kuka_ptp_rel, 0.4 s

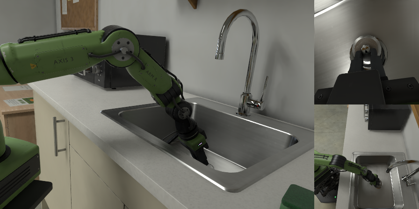R joints 60 69 7 71 6 10 -5, 354 -520 34, 27 -42 -87, -84 -55 0, 19. Torso joints 179. Camera -378 -429 419, 96 9 -26, 12 -99 7

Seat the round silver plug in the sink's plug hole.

PTP_REL {A1 1.27, A2 -0.39, A3 2.39, A4 3.54, A5 1.72, A6 -3.13, A7 -1.27}
GRIP(0.0)
SET_torso({t1 -1.3})
